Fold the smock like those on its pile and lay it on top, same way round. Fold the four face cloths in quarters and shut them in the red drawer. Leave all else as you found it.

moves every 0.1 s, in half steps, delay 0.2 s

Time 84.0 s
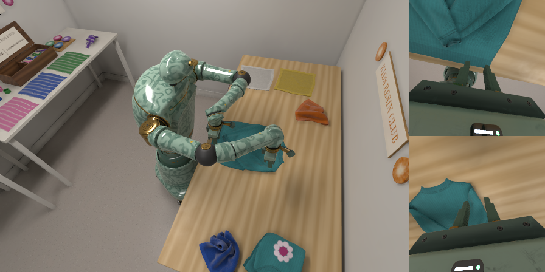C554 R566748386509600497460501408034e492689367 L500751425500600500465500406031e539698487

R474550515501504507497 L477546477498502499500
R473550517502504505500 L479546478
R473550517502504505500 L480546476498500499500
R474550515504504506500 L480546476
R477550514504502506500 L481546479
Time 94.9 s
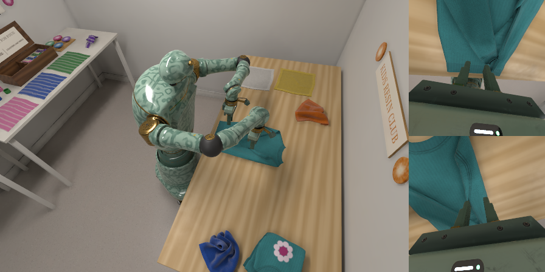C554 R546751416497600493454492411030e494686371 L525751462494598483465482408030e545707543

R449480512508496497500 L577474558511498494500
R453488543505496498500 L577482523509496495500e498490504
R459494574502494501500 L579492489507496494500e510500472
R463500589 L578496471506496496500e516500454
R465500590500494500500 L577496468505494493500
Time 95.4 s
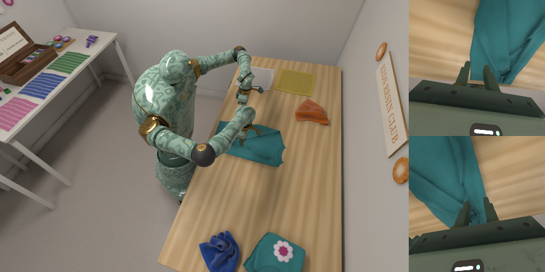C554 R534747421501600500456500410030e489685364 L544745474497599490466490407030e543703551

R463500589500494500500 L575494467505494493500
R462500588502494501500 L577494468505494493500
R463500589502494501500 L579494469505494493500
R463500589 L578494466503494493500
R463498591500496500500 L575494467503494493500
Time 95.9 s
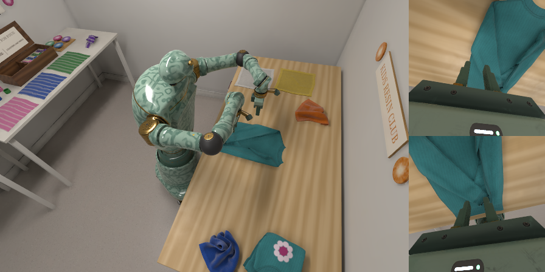C554 R525747444500600500461500408030e497685378 L564744466501600495470496405030e547702538

R465498581500494500500 L569496471502496495500
R479498548 L543498482502498496500
L515498491502498496500
hold
R498500499
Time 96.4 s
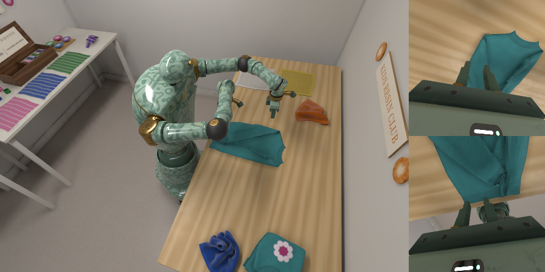C554 R516747465500600499465499406030e502685394 L582743459504600498474500403030e548701524

R498504504 L499506502
R499524517 L500528500499500502500e501526498
R498544530 L501550498
R496554535 L501562498501500503500
R496552533e511542531 L499562497501500503500
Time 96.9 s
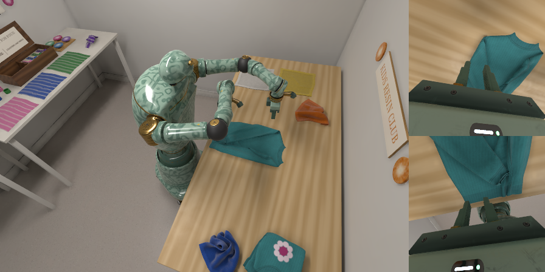C554 R516749466500600500465500406030e503686395 L582745459505600499474500403030e548703524

R494552534503500499500 L497562497501500503500
R496554535 L499562497501500503500
R496554535 L499562497
R497552531 L501558498499500502500
R498550519 L500554500
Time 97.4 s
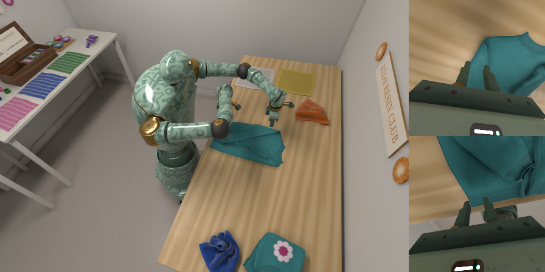C554 R515763475500600501465500406030e506697404 L582762458502600500474500403030e547713522

R498544505 L500544500
R498526499 L498526499
R498508499
hold
hold
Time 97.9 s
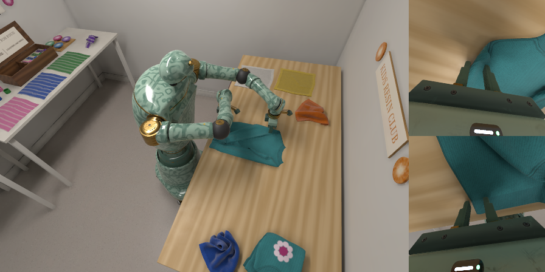C554 R515775479500600501465501406030e506704409 L582775458500600500475500403030e546720521

L499500502
R500502500 L499502502
L498504499
R499504502 L498504499
R497504501 L500504500
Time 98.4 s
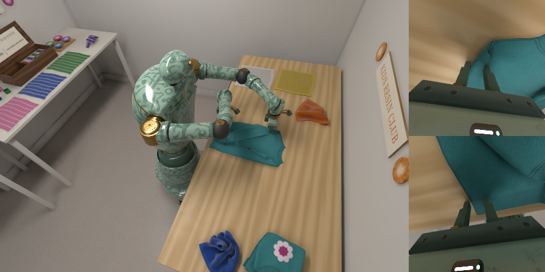C554 R515776479500600501465501406030e506704409 L582775458501600499475500403030e546720522

R498506499 L499506502
hold
R500506500
L500504500
hold
R500504500
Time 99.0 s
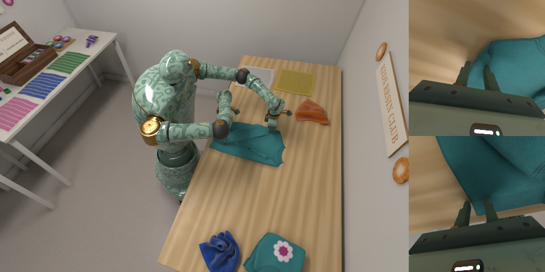C554 R515777480500600501465501406030e506705409 L582776458501600499475499403030e546721522

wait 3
R500504500500500500496 L498504499502500501496
R499504497
R500504496500500500495 L498506499502502501495
R498504495 L497504497
R498504495500500500496 L497504497500500500496
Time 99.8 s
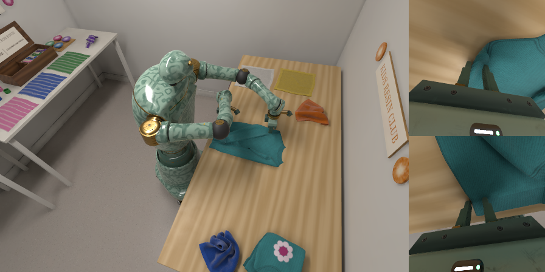C554 R515777479500600500465500406026e506705409 L582776457500600499475500403026e546721521

L498506495
R499504497500500500496 L499504497500500500496
R498504495 L497504497
R498504495502500501493 L497506497503500499494
R499504493500500500493 L498504495503500499494
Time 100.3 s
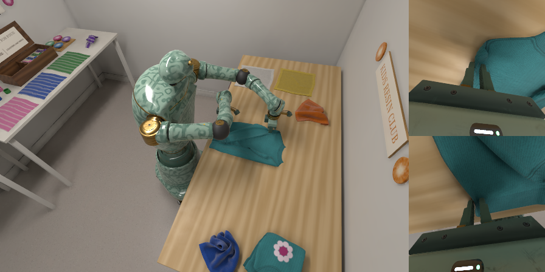C554 R515777479500600500465500406013e506705409 L582776456500600499474499403013e546721520

R497504492 L498504495
R497504492500502500500 L498506495
R497504492 L496506494
L498504495
hold
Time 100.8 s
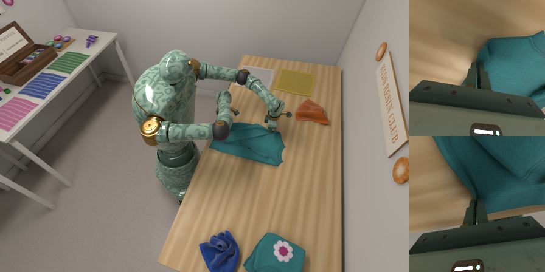C554 R514777477500600501465501406005e506705407 L582776455501600500474500403005e546721519

hold
hold
R498496495 L497494497499500502500
R497484492 L496484494
R496476494498500499500 L496476489
R496474494 L496472489
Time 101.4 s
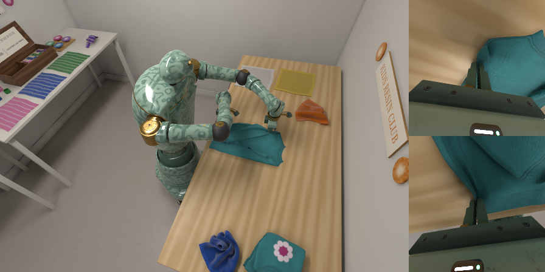C554 R514776477500600501465501406005e506705406 L581775455500600500474500403005e546720519

R494478493503500499500 L495472487503500499500
R494482489505500498500 L494474484507500499500
R495484487508500497500 L492474479510500498500
R494484489508500497500 L492474479510500498500
R492484488508500497500 L494474480508500497500
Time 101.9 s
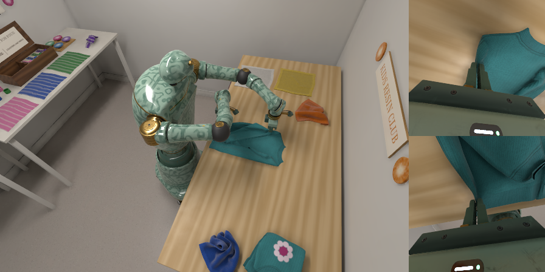C554 R513771474501600502465502406005e506701403 L580769451500600502474502403005e547716515

R493484486510500498500 L492476479508500497500
R493490486511500496500 L489482475510500498500
R493496486511500496500 L488492473510500498500
R494498484512500497500 L489496471508500497500
R494498484513500495500 L489498471508500497500
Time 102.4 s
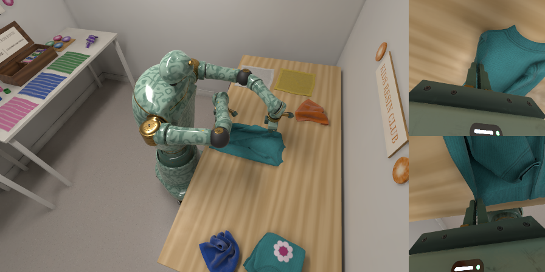C554 R511767471504599510465511407005e504701394 L578763446503599510474511404005e546711506

R494498484513500495500 L489498471508500497500
R493500486513500495500 L489500471510500498500
R493504486515500496500 L488508473510500498500
R495510487518498495500 L488516473510500498500
R497514488518500493500 L489520475510500498500
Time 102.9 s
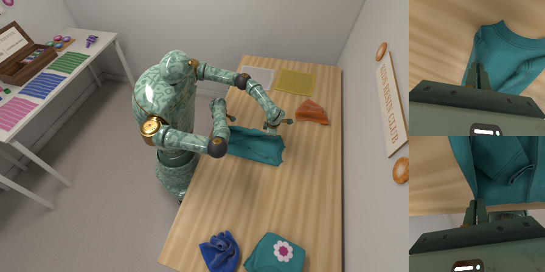C554 R510767467509597522466524409005e501704383 L575763438505598518475519405005e542709494

R496514489518500493500 L489522475511500496500
R497518492516500494500 L490524483508500497500
R500522496513500495500 L494526489506500496500
R500522500513500495500 L498526495505500498500
R500520500513500495500 L496524494505500498500
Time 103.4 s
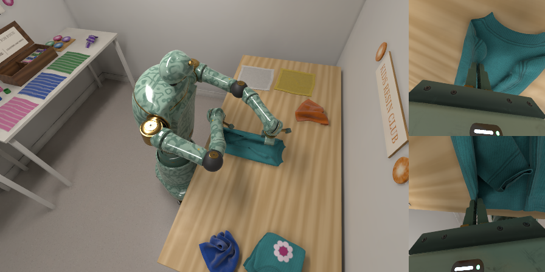C554 R509770464514592537468540414005e495712371 L572768431507596527475528407005e536711481

R499514497 L497516497
hold
hold
hold
hold
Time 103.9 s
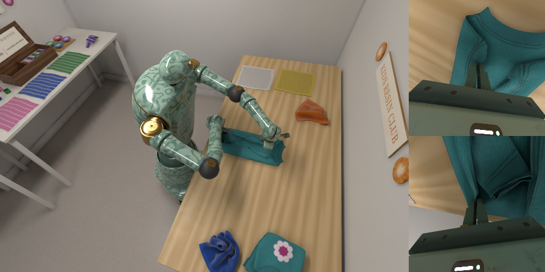C554 R509775463517588545469548418004e492718367 L572774430508595531476532408005e532714477

hold
hold
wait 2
R499498502500500500520 L498498499502500501519
hold
R498500499
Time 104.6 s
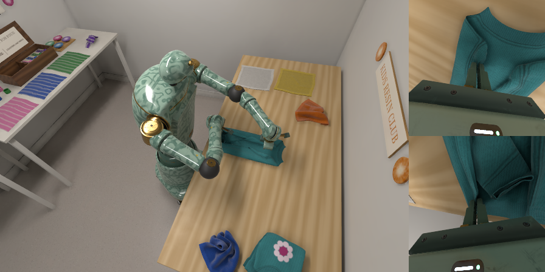C554 R509775463517588545469548418004e492718367 L572773430508595531476532408005e532714477

L499500502
R497500497500500500506 L500498500498500499506
R495490491 L497486492494500499500
R494478484496500500500 L496472489490502502500
R494460484487500505500 L497458497487508505500
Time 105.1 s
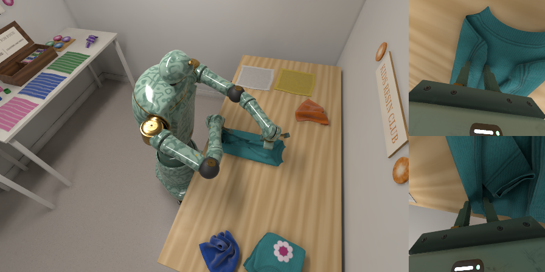C554 R509773463517588545469548418030e491718367 L572773430508595530476531408030e532714476

R492450488479500508500 L502450505484512506500
R494446489476500509500 L502444510482512505500
R495448481476502509500 L501446513484514506500
R503450458481508509500 L502452525489520506500
R510456437485514509500e481460474 L506458537493524506500
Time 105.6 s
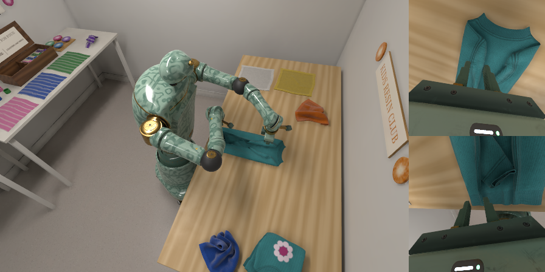C554 R508762459512594531467534412030e495706369 L572761430506598517467518407030e539709486

R513458429488516508500 L506460542493526506500
R514458428489516506500 L506462542493526506500
R514458428489516506500 L505460544493528506500
R514458428486516507500 L505460544496528505500
R514458428486516507500 L505460544496526505500
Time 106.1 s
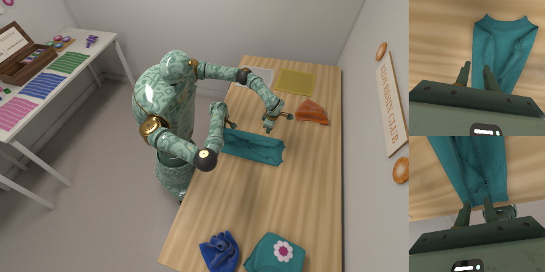C554 R511751442508598518454520413030e490693363 L574750440504600508446509416030e545705502

R514458428488516508500 L505462544493526506500
R514458428489516506500 L505460544493526506500
R512462438489514506500 L504464537496524505500
R506478466492510503500 L502480520
R500494489 L499494506499504502500
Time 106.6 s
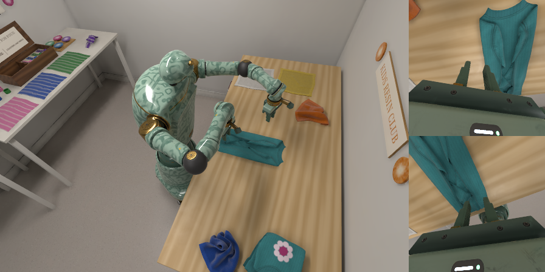C554 R515739423504600506441508420030e481683355 L575739451501600501427501432030e548702515

hold
R500500500
hold
B504500500
B508500500
B513500500
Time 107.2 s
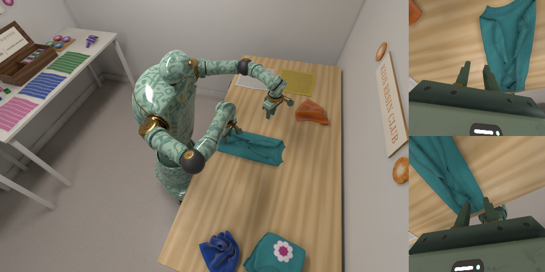C554 R515738420503600504439505421030e479681354 L576738453500600500424500435030e548701518

B515500500
B515500500
B513500500
B509500500
hold
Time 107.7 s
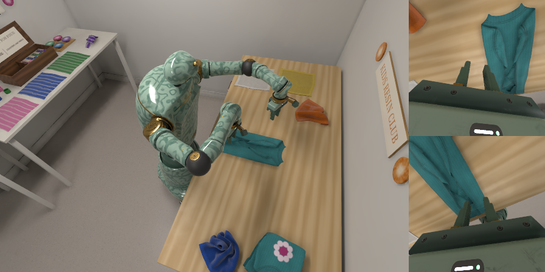C554 R521738418503600504439505421030e485681352 L582738451500600500424500435030e554701516

hold
hold
R508498491500526500500 L500498500500506500500
R518500479499550502500 L504500500500512500500
R521500477501562503500 L505500498500516500500
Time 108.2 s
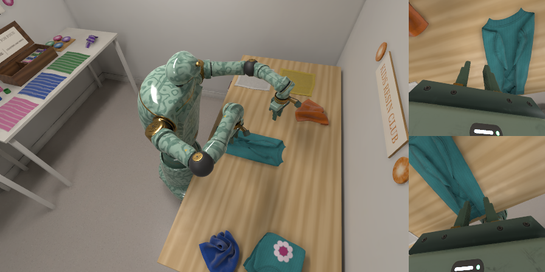C554 R523738417503600504439505421030e487681351 L583738450500600500424500435030e556701515

R520498478499562502500 L503498499500516500500
R519498478499562502500 L503498499500516500500
R519500478499560502500 L503498499500514500500
R521500477500560500500 L503498499500514500500
R521498477500562500500 L503498499500516500500
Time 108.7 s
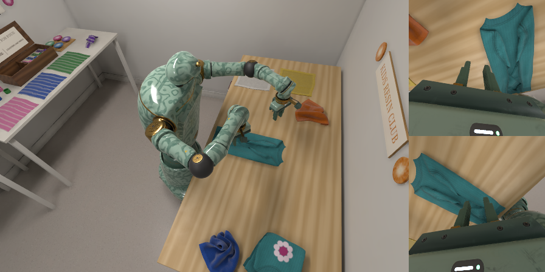C554 R529738411502600502405503468030e486683350 L585738449500600500415500447030e556702513

R520498478499562502500 L503498499500516500500
R520498478499562502500 L503498499500516500500
R519498478499560502500 L504500500500516500500
R519498478499560502500 L504500500500514500500
R520500478499560502500 L503498499500514500500
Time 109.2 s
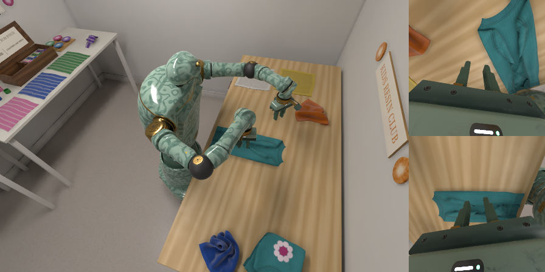C554 R534738405501600500402501519030e486684350 L586738449500600500409500458030e556703512

R520500478500562500500 L503498499500516500500
R522500484500562500500 L503500497500516500500
R525502487500562500500 L502502496501514498500
R528504490500560500500 L502504496499514497500
R528504490500560500500 L502504495498516499500
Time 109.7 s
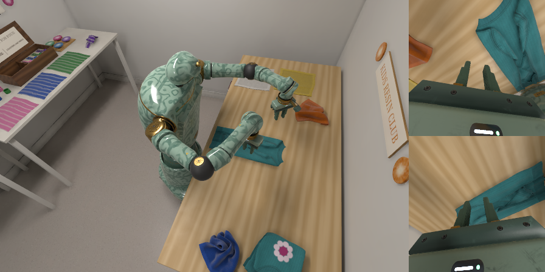C554 R540738399500600500428500569030e487686350 L587738449499600500404499471030e556704511

R526504490501560498500 L502504495500516500500
R526504490499562497500 L502504495500516500500
R526504490500562500500 L502504496500514500500
R526504492500562500500 L503504497500514500500
R528504490500560500500 L503504497500516500500
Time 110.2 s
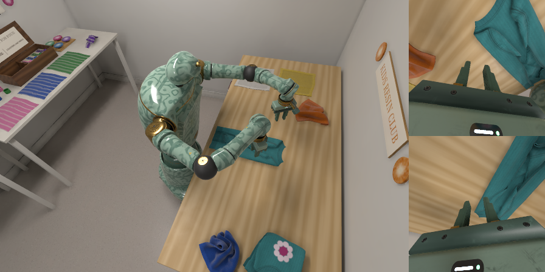C554 R548739397500600500476500597030e490689352 L588739447500600500401500485030e555706509

R526504490500560500500 L502502495500516500500
R526502490498562499500 L502502495500514500500
R526502490498562499500 L502504496500514500500
R526504490501560498500 L502504496501516498500
R527506492501560498500e514520513 L502504495501516498500
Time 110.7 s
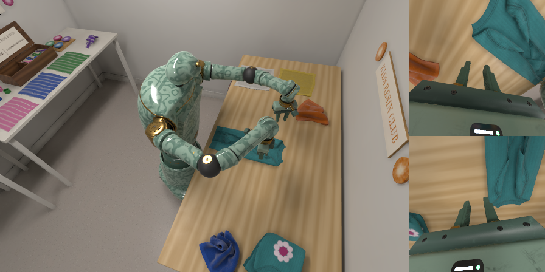C554 R555741394499600500533500595030e494691356 L589741446500600500400500499030e555708506

R525510498500558500500 L501508492500514500500
R524514504498556499500 L500514489500512500500
R523514508498554499500 L499516487500512500500
R522514510500554500500 L499516487500512500500
R523516508500554500500 L499516487500512500500
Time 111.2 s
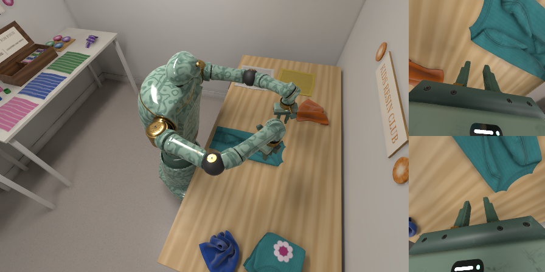C554 R562743393500600500577500564030e498695360 L590743444500600500401500513030e554710504

R523518508500554500500 L501516487500512500500
R523516508501554498500 L501516487500512500500
R522516510501554498500 L499516487501512498500
R523516508498554499500 L499516487499512497500
R523516508500554500500 L500516485498512499500
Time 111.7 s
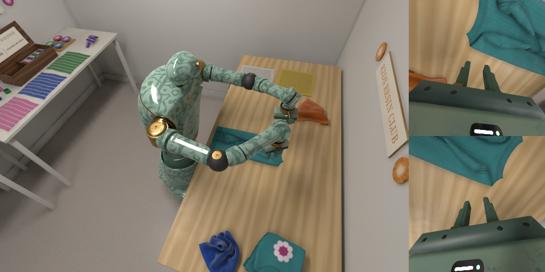C554 R569748395499600501598501519030e503700366 L590748440499600500403499524030e553713499

R522516510500554500500 L501516487500512500500
R520514509500550500500 L501514487500512500500
R511510505498532499500 L499508493
R504502502
hold
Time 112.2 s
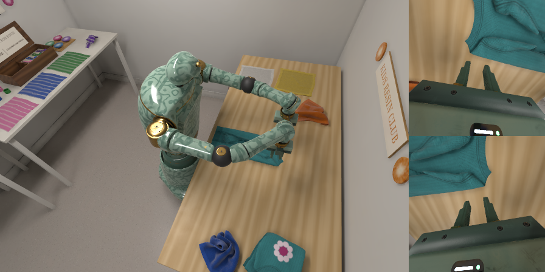C554 R575752397499600500595501470030e507703374 L590752437500600500406500534030e551716495

hold
hold
hold
L500498500
hold
hold
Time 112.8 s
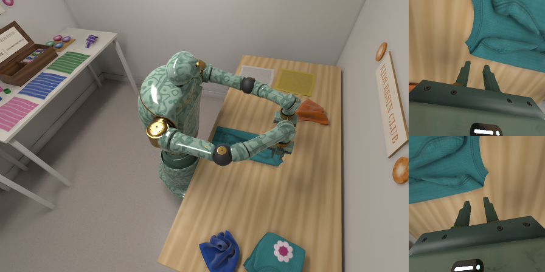C554 R575753397500600500594500465030e507703374 L590753436500600500406500535030e551716495

L500498500
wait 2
R505520504501500498504 L502518496501500498503
R509542508501500498505 L505540493501500498505
R511552509 L506552492
R512550507 L505550493
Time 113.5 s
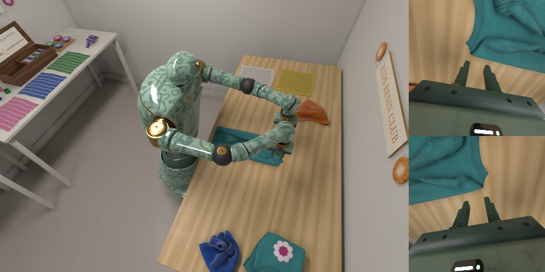C554 R576756397500600500594500465035e507704375 L591755436500600500406500535035e551717494

R512548507 L505550493
R510550507 L505548493
R507552505 L503552497
R503550503 L501550498
R499530502 L498530499
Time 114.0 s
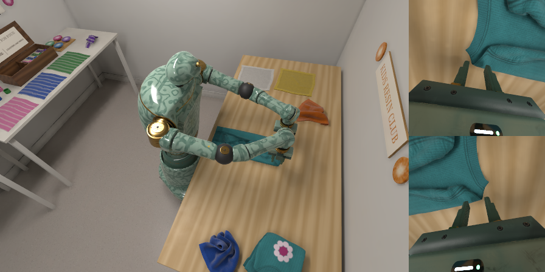C554 R579770399500600500594500465035e509712381 L592769434500600500406500535035e548722491

L498508499
R498498499
hold
R500500500 L500500500500502500500
R500502500 L500502500
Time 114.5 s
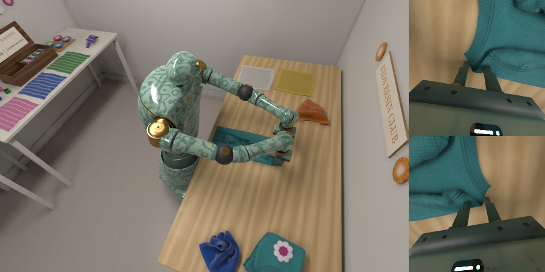C554 R579775399500600500594500465035e509715382 L592775434500600500406500535035e547725490

R499504502 L497504501
R497506501 L497506501
R498506499 L499506502
R500506500 L500506500
hold
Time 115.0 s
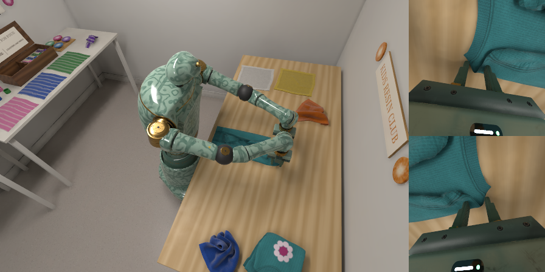C554 R579776400500600500594500465035e509716382 L592776434500600500407500536035e547725490

L499506502
hold
hold
R500506500 L500508500
L500506500
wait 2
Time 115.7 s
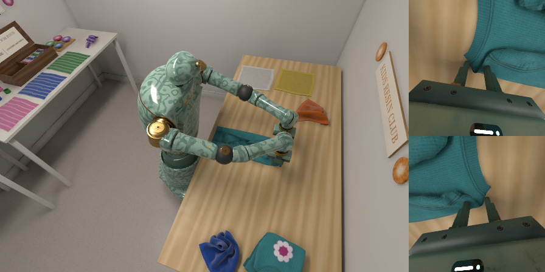C554 R579776400500600500594500465035e509716383 L592776434500600500407500536035e547725490

R500506500500502500497 L499506502500500500497
R498506499
R498506499500500500495 L497506501501500498495
R497506501 L497506503
R496506500500500500495 L497508503500498500495
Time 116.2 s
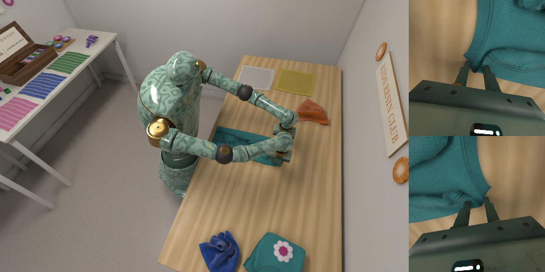C554 R579776400500600500593500465027e509716383 L592776434500600500407500536027e547725490

R496506500 L495508502
R496506500500500500495 L495506502500500500496
L495506502
R496506500500500500496 L495508502500500500495
R495506502
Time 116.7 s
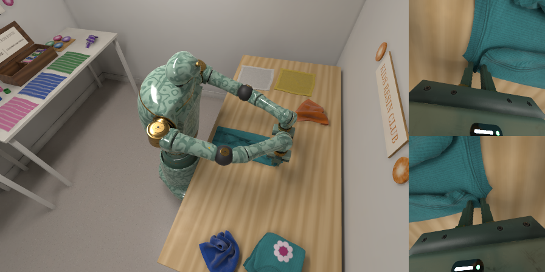C554 R578776400500600501594500465017e509716382 L591776434501600500406500535017e547726491

R495506502500500500493 L497508503500500500494
R495506502500500500493 L494506504500500500494
R494508499500502500495 L494508504
R493506501 L494508504
R493506501 L494506504
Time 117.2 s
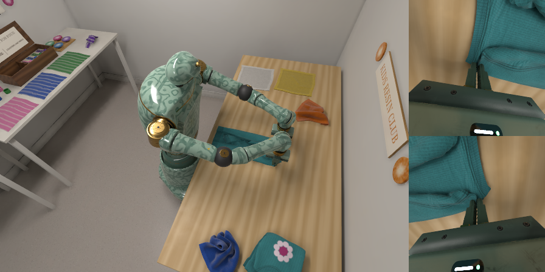C554 R577776401500600501594500465002e508717380 L590776434501600500406501535005e547727493

R496508500
L497508503
hold
hold
R493478501 L494478504
R488446503 L489448506
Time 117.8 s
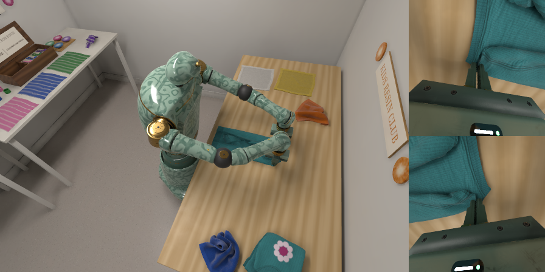C554 R577776401501600501593500464002e507717379 L590776435501600500406501535005e547728494

R481426505498500499500 L482428507
R474426510499500497500 L474424510501500498500
R466430513499500497500 L466430513499500497500
R459434515499500497500 L459436515499500497500
R451438518499500497500 L450440520499500497500
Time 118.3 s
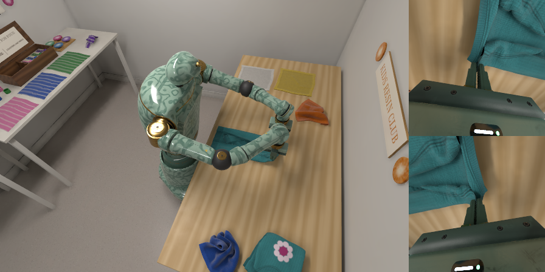C554 R572762402502600500593498464002e506711373 L585761437502600500406502535005e550724498

R448446519499500497500 L447446521
R466466513 L463468514500500500500
R487488505
R500500500500500500500
R500500500 L500500500
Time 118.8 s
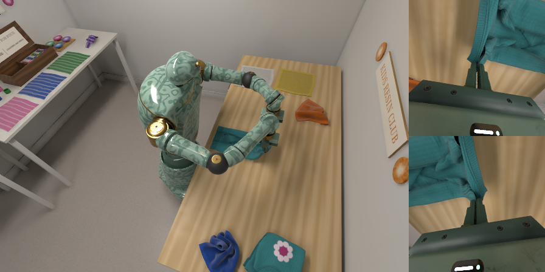C554 R562749406505600499593495464002e502704365 L575749441505600498407505535005e554717508

hold
hold
hold
hold
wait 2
R473476512499500502500 L469478511
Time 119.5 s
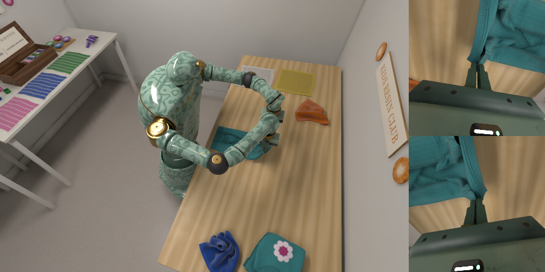C554 R562749406505600499593495464002e502704364 L575749440504600499407505535005e554717508

R444456523499498502500 L440458522
R425454531498498499500 L426454529
R422466529498500499500 L422466529499498497500
R422478529499500497500 L421478531e504474537
R419484530499500497500 L420486533499500497500e501480533
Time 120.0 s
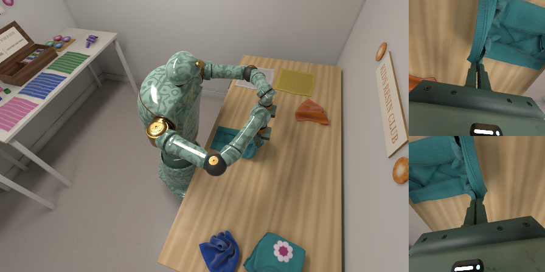C554 R551742411505600498594494465002e499701361 L564742445506600498407506535005e556711514

R417494531497500497500 L418492534e501482529
R418502532 L418500534499500497500e500484524
R421510531499500497500 L421510531499500497500e501490518
R422518529499500497500 L422518529499500497500e500496511
R424526528499500497500 L424524528499500497500e499502506
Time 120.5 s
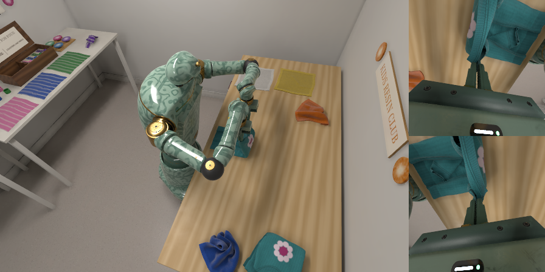C554 R528740420509599496593490466002e496702357 L541740454510599496407511535005e556705523

R429532528499500497500 L429530528e498508499
R436540527499500497500 L434540526501500498500e500518496
R441546525 L441548525
R447552521498500499500 L447552521499500497500
R455558518 L453556519
